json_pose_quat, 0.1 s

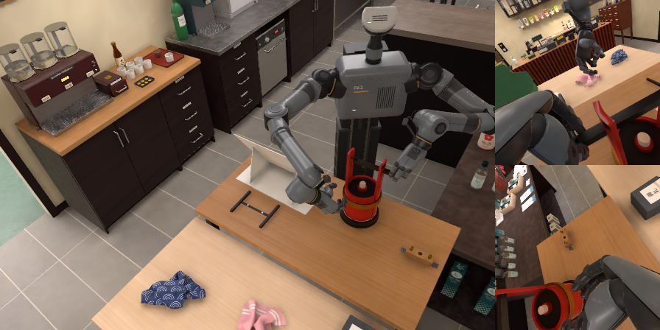R 555 -198 307, -82 45 -35, 54 40 -74, 43, tips 17 17 123, 26 76 125, 6 77 125, -13 40 67. L 473 22 310, -14 -21 -97, -81 59 -1, 10, tips 17 -32 123, 25 -59 125, 6 -58 124, -13 -42 57. Base. Camera 1499 -364 1361, -73 -11 -68, -4 99 -12
{"right": {"position": [0.555, -0.198, 0.307], "rotation": [0.556, -0.535, -0.625, 0.117], "gripper": 0.043, "thumb": [0.017, 0.017, 0.123], "index": [0.026, 0.076, 0.125], "middle": [0.006, 0.077, 0.125], "ring": [-0.013, 0.040, 0.067]}, "left": {"position": [0.473, 0.022, 0.310], "rotation": [0.111, 0.449, -0.885, 0.060], "gripper": 0.010, "thumb": [0.017, -0.032, 0.123], "index": [0.025, -0.059, 0.125], "middle": [0.006, -0.058, 0.124], "ring": [-0.013, -0.042, 0.057]}, "base": [0.000, 0.000, 0.000]}

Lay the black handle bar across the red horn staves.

{"right": {"middle": [0.006, 0.076, 0.125]}, "left": {"position": [0.472, 0.021, 0.309], "rotation": [0.116, 0.449, -0.884, 0.064], "gripper": 0.000, "thumb": [0.020, -0.056, 0.114], "index": [0.024, -0.045, 0.120], "middle": [0.006, -0.047, 0.119], "ring": [-0.013, -0.041, 0.058]}}
